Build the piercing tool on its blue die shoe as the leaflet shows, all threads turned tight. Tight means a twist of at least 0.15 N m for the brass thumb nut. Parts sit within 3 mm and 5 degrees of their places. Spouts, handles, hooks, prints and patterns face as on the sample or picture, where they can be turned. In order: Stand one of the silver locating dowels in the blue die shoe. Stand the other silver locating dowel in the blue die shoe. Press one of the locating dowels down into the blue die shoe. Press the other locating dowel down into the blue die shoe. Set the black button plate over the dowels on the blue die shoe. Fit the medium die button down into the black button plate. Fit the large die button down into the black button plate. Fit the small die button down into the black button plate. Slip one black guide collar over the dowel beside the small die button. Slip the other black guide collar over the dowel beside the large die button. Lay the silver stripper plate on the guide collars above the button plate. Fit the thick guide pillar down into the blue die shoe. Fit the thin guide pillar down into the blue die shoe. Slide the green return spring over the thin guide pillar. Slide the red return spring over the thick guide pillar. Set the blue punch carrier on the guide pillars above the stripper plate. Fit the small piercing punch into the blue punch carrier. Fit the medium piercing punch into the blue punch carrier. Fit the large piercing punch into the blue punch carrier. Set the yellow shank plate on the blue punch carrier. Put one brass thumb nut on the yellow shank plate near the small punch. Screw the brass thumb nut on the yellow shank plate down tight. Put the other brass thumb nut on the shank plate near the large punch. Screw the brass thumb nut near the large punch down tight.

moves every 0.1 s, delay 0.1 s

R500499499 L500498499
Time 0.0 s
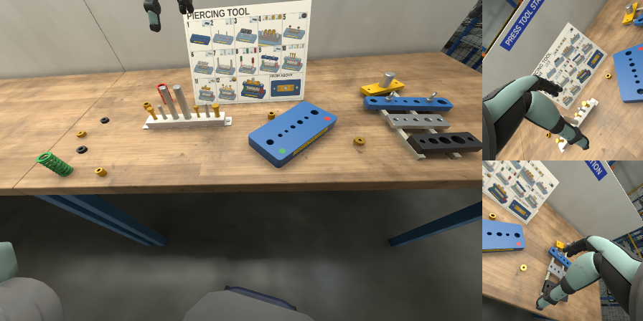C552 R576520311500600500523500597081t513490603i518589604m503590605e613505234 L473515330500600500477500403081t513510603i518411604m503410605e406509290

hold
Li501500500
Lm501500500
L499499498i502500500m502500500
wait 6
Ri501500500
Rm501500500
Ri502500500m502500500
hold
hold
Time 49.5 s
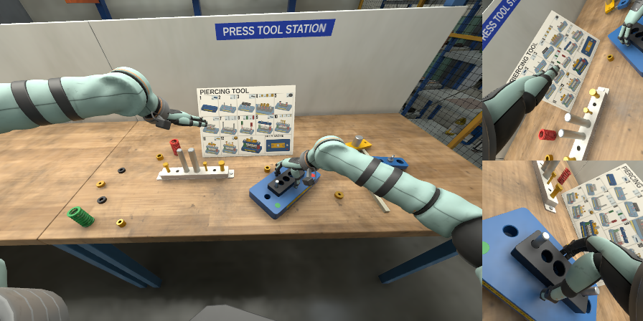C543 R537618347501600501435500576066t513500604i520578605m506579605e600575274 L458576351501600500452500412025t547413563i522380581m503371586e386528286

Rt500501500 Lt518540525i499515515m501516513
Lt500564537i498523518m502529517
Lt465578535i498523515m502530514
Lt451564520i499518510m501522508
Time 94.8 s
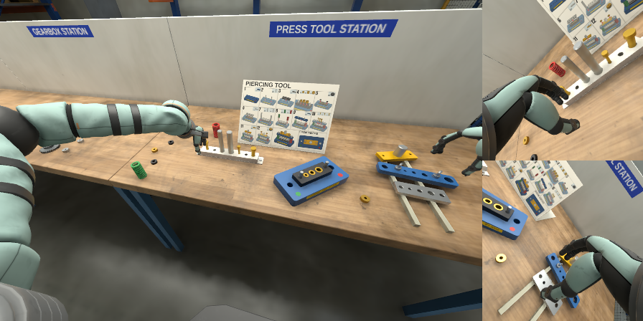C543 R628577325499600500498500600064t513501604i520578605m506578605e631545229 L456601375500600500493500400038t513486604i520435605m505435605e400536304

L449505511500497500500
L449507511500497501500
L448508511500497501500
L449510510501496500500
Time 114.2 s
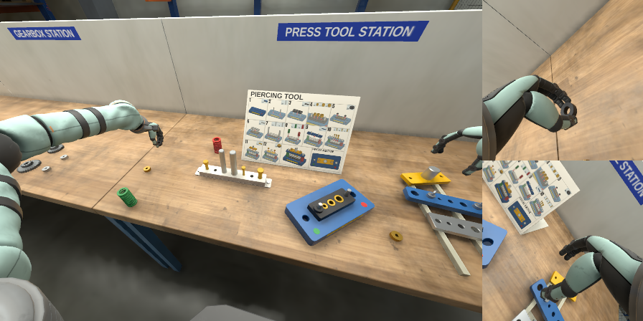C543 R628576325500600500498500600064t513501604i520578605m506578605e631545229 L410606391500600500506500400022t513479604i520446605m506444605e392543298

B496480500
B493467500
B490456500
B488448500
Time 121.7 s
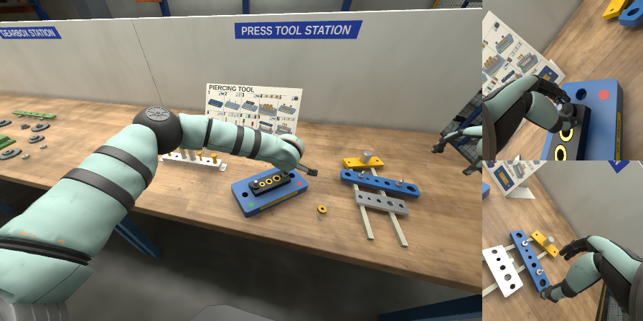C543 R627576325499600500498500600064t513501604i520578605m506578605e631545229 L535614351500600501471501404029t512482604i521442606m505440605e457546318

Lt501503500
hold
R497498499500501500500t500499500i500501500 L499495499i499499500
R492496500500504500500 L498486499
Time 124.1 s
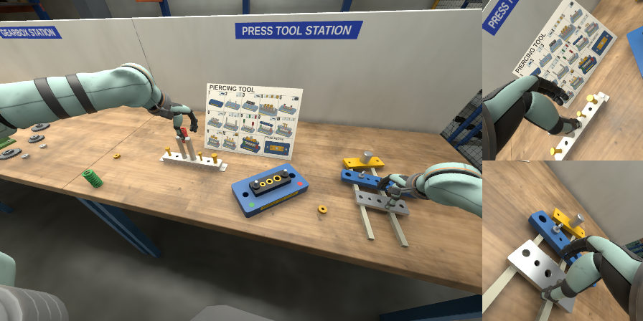C543 R611618328500600500532500595065t513500604i520579605m506578605e630561236 L451576363501600500453501412036t513485604i520436606m505437605e387531290

L483498502
L492498501
hold
hold
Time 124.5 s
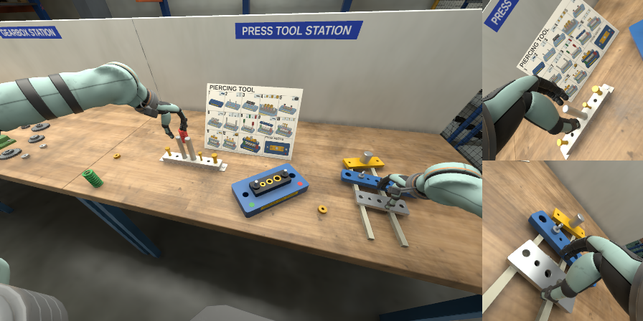C543 R611618328500600500532500595065t513500604i520579605m506578605e630561236 L446576364500600500452500412036t513485604i520436606m505437605e386531288

hold
hold
L501498498
R501498498 L502499498e502496501
hold
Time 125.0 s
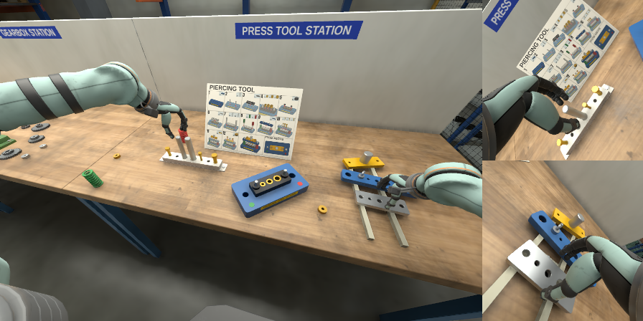C543 R611618328500600500532500595065t513500604i520579605m506578605e630561236 L447576364500600500452500412036t513485604i520436606m505437605e386530288

hold
R500499499
hold
R500501500
R500508499
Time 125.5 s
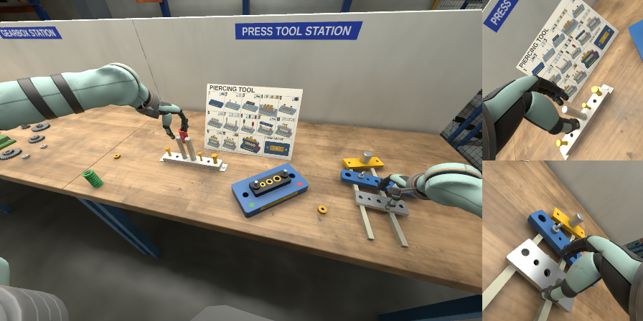C543 R611618328500600500532500595065t513500604i520579605m506578605e630562236 L447576364500600500452500412036t513485604i520436606m505437605e386530288

R500514499
R500514499501500499500
R500511499t500505500i500496500m500496500
R499506499500500500500t500506500i500495500m500495500
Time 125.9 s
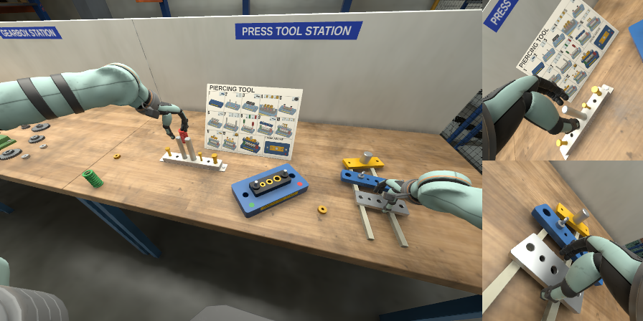C543 R611624328500600500532499595065t513500604i520579605m506578605e629564236 L447576364500600500452500412036t513485604i520436606m505437605e386530288

R499502499t500506500m500495500
Rt500506500i500495500m500495500
Rt500505500i500495500m500495500
Rt499500500i500495500m500495500
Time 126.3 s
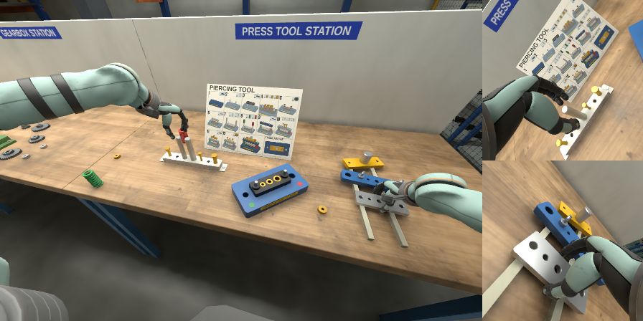C543 R611625328500600500532500595053t513506604i520573605m506572605e629566237 L447576364500600500452500412036t513485604i520436606m505437605e386530288

Ri500499500m499500500
Rt500510500i499496500m500496499
Rt502525497i499491499m499490498
Rt503537491i499484498m500484496
Ri499484498
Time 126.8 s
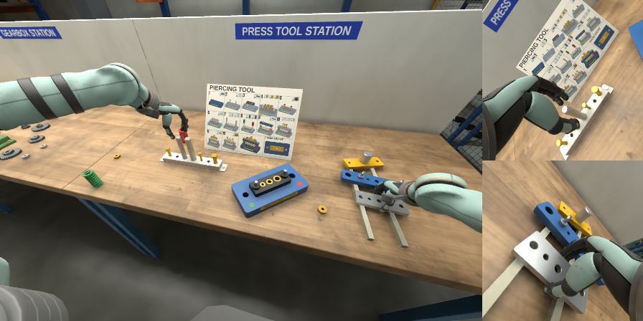C543 R611625328500600500532500595048t513509604i520570605m505570605e629566237 L447576364500600500452500412036t513485604i520436606m505437605e386530288

Rt503535490i499482497m500482495
hold
R499495499
R498485499
R493474501501498500500
R480464503500495500500
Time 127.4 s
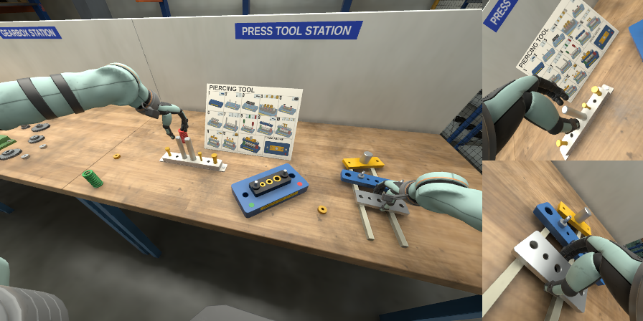C543 R611624328500600500532500595048t513510605i521570605m506570605e629564236 L447576364500600500452500412036t513485604i520436606m505437605e386530288

R467462505500492500500
R458467507500490500500
R453473508500489500500
R450478509500488500500
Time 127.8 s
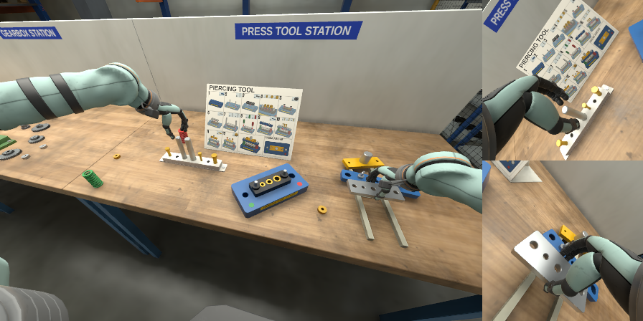C543 R598610330500600500521500598048t513510605i521570605m506570605e628560241 L447576364500600500452500412036t513485604i520436606m505437605e386530288

R449482509500488500500
R448484509500487500500
R448486508501487500500
R448488508501487500500e479499531
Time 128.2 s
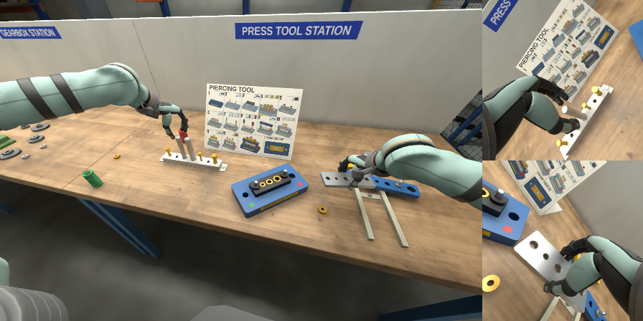C543 R573602335501600500500500600048t513510605i521570605m506570605e620561256 L447576364500600500452500412036t513485604i520436606m505437605e386530288

R448490508500487500500
R448491509500487501500
R448493509500488501500
R448495509500487500500 L500498498
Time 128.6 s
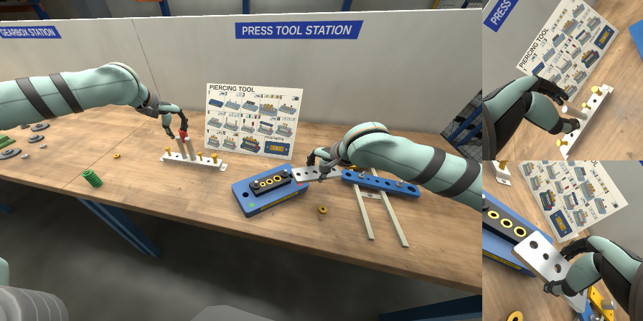C543 R552600339501600500482500598048t513510605i521570605m506570605e612560266 L447576364500600500452500412036t513485604i520436606m505437605e386530288

R449498508501487500500
R454502507501489501500
R462504506500491501500
R475507503500494501500
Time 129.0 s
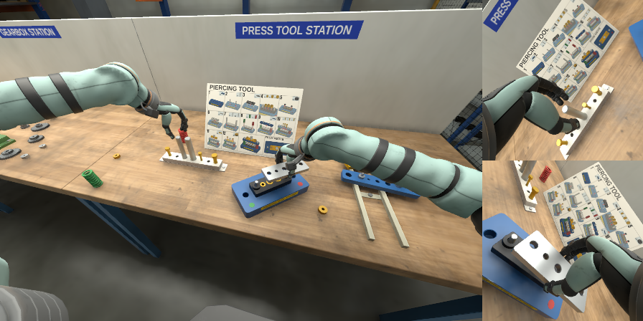C543 R530600343501600500464501593048t513510605i521570605m506570605e598562278 L447576364500600500452500412036t513485604i520436606m505437605e386530287

R487508501501496501500
R496503499
hold
hold
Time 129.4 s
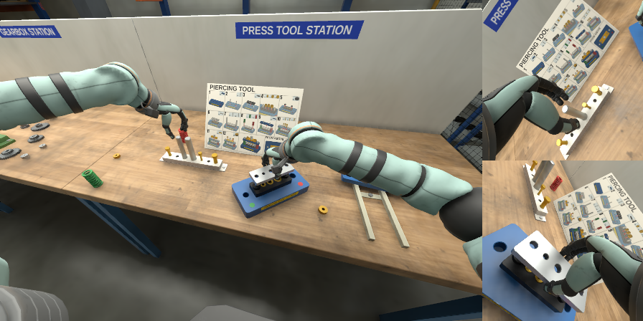C543 R522604345500600500458500591048t513510605i521570605m506570605e593565280 L447576364500600500452500412036t513485604i520436606m505437605e387530287

hold
R501497499
hold
R501499498500500499500
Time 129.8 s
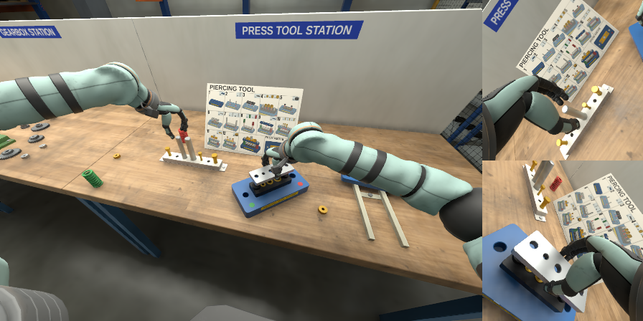C543 R522604345500600500458500591048t513510605i521570605m506570605e593565280 L447576364500600500452500412036t513485604i520436606m505437605e386530287

R502503497
R502505497
R501504498
R500505498
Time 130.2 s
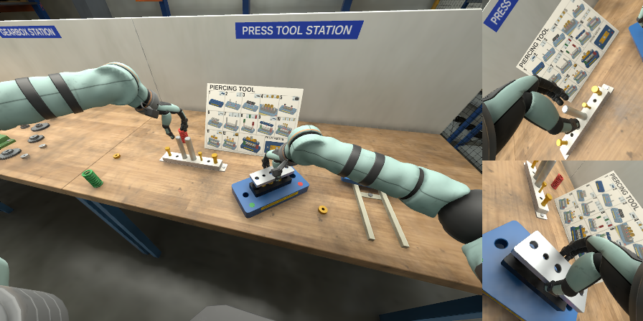C543 R523607345501600500458501591048t513510605i521570605m506570605e593567280 L447576364500600500452500412036t513485604i520436606m505437605e386530287

R500506498
R501507499
R501507499
R501506498
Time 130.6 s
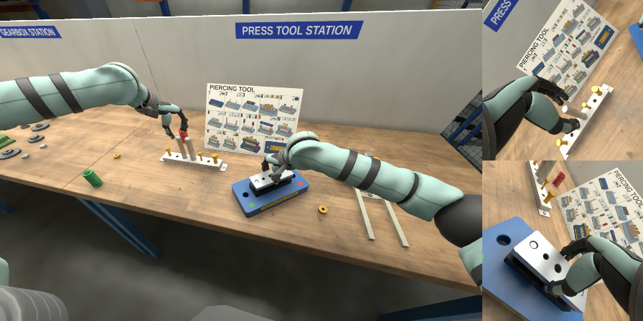C543 R522611345501600500458501591048t513510605i521570605m506570605e592569280 L447576364500600500452500412036t513485604i520436606m505437605e386530287

R501505498
R501505499
hold
R501502499
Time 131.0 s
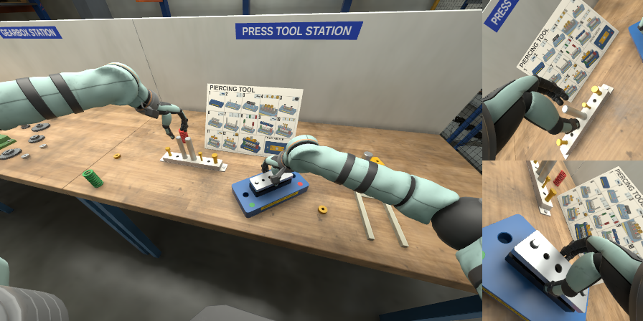C543 R522613346501600501458500591048t513509604i521570605m506570605e592571280 L447576364500600500452500412036t513485604i520436606m505437605e387530288

R501500499t503532492i498484498m499484497
R501499498t501515498i499493499m499493499
R501498498t499500500i500501500m500501500
Rt500499500
